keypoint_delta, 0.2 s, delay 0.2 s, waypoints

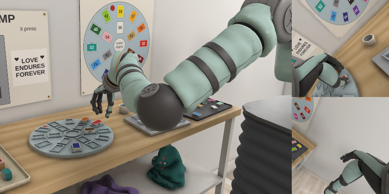R 435 89 1299, 0 100 0, -55 0 84, 81, tips 13 -10 103, 18 89 104, 3 90 105. L -117 346 878, -2 100 4, 75 4 -66, 25, tips 12 -21 104, 17 -58 106, 3 -58 105. Base. Camera 1199, 2 31 95, 100 -5 0

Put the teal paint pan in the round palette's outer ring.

R501500500499501501499500501 L532497527503501495500501505t499499500i500501500m500500500 B500500500
